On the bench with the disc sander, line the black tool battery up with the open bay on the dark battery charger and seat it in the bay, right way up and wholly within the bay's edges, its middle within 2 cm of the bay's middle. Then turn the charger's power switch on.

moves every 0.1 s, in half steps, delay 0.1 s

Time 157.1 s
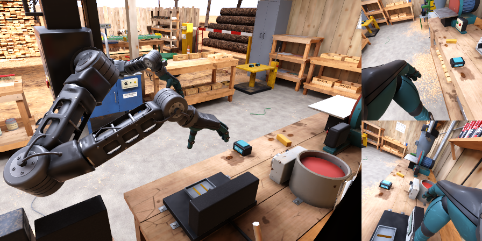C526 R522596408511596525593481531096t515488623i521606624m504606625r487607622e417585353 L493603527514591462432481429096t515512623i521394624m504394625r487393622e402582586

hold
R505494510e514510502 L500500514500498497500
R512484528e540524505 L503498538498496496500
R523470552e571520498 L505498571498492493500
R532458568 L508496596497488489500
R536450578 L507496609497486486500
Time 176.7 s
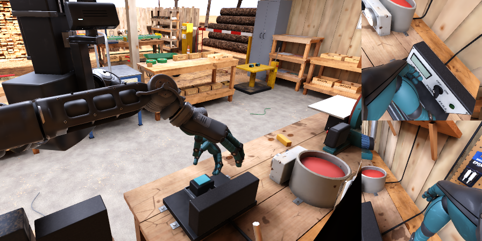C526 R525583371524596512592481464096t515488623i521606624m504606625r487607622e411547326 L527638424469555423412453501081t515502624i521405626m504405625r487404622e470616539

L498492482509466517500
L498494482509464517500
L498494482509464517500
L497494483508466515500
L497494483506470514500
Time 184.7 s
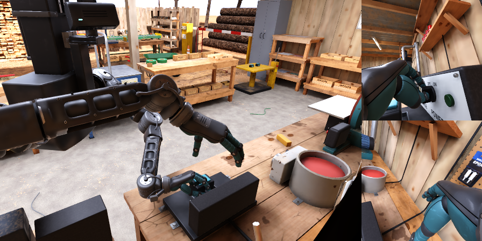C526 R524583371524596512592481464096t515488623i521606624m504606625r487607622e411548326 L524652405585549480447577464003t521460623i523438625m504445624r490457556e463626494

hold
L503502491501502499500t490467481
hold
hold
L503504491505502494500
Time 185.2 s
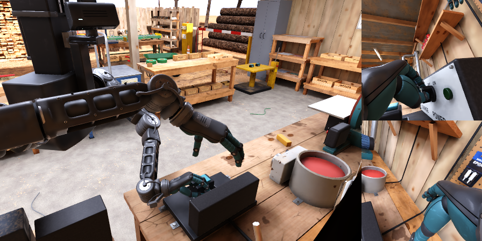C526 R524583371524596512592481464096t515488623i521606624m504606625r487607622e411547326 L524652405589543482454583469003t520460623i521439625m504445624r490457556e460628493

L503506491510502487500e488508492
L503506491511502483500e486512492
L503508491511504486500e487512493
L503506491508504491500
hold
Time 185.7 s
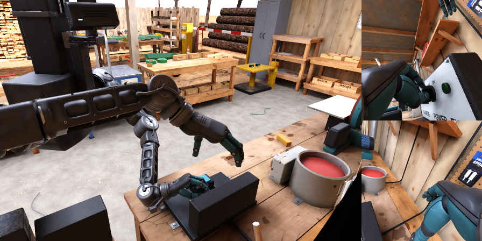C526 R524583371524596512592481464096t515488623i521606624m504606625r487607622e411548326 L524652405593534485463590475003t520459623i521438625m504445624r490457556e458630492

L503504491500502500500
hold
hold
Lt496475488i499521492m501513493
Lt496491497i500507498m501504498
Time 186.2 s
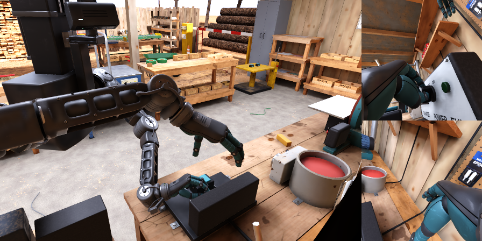C526 R525583371524596512592481464096t515488623i521606624m504606625r487607622e411547326 L524652405593533485464590475003t520459623i521438625m504445624r490457556e458630491

Lt500501500i499499500m500499500e494508500
Lt499503500i499497500m499497500
Lt499505500i499496499m499495500
Lt497520501i500487499m500483501r500502504
Lt496517501i501485499m502480501r500503506
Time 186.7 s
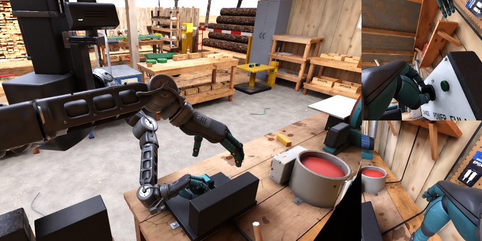C526 R524583371524596512591481464096t515488623i521606624m504606625r487607622e411548326 L524653404593534485464590476011t520464623i521433625m504441623r490457556e457632492

Li502492500m502483500r500503507
Lt497504500i502502500m502496500r500501506
Lt498502501m501503501
hold
Li500502500r500499501
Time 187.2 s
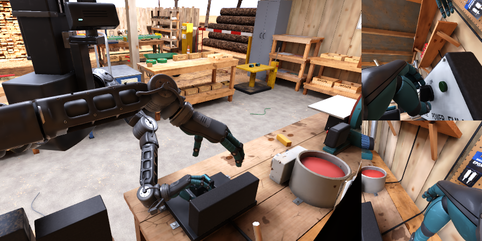C526 R525583371525596512591481464096t515488623i521606624m504606625r487607622e411548326 L524653404593534484463590476039t515480624i524425625m506425625r490460565e457631491

L496498502e495510506
L478490506r500500501e489520517
L459482511499500501500e488528530
L455474515490502510500e493524537
L461470518481502520500t500506500i500494501m500494500e498518540
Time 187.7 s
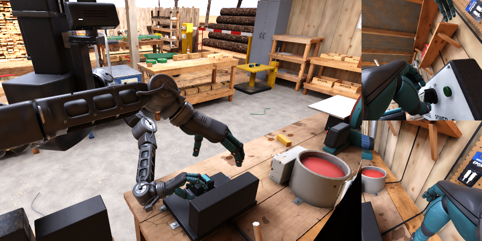C526 R525583371524596512592481464096t515488623i521606624m504606625r487607622e411547326 L519650405592535484462589475038t515480625i523427625m506426626r490460566e455635495

L468464522475502526500t500517500i500482501m500482500
L474464525475502529500t500519500i500481500m500481500
L480464527474504530500
L484462529473504529500
L491460530473504529500
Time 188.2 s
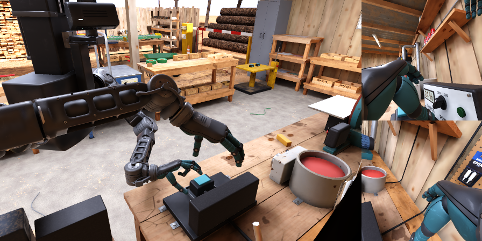C526 R525583371524596512592481464096t515488623i521606624m504606625r487607622e411548326 L511642411581552472441570459077t515499625i524407626m506407626r490460566e455639505

L494460530475502529500
L495460531475502529500e499504530
L495460531473502529500
L497460533473504529500
L497462533475504529500
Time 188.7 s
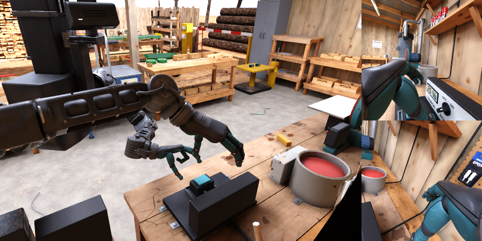C526 R525583371525596512591481464096t515488623i521606624m504606625r487607622e411547326 L509633418565562456425541448078t515500625i524407625m506406626r490460566e454641513

L497462533475504529500
L498462531475502529500
L498468528477502525500
L498474523481502520500e496504507
L498480517486502515500
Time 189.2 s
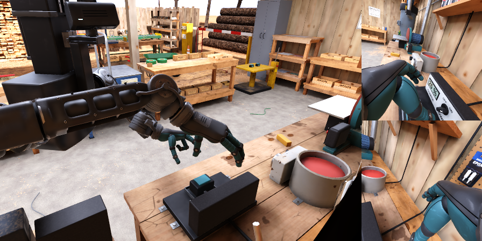C526 R525583371525596512592481464096t515488623i521606624m504606625r487607622e411547326 L508624425547565440417509445078t515500625i524407625m506406626r490460566e451643517

L499484513492500512500
L499492507496500507500
L499498501497500503500
hold
hold
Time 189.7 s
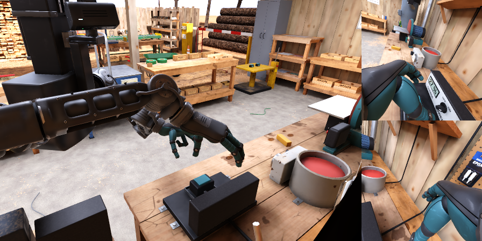C526 R525583371525596512591481464096t515488623i521606624m504606625r487607622e411547326 L507621427542564436416500445078t515500625i524407625m506406626r490460566e451644518

hold
hold
hold
hold
hold
hold
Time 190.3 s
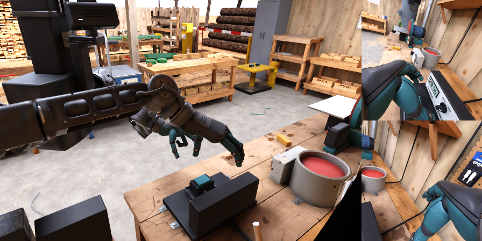C526 R525583371525596512591481464096t515488623i521606624m504606625r487607622e411547326 L507621427542564436417500445078t515500625i524407625m506406626r490460566e451644518

hold
hold
hold
hold
hold
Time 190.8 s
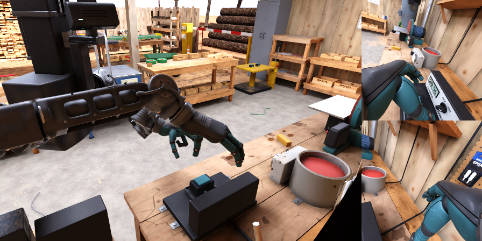C526 R525583371525596512592481464096t515488623i521606624m504606625r487607622e411547326 L507621427542564436417500445078t515500625i524407625m506406626r490460566e451644518

done
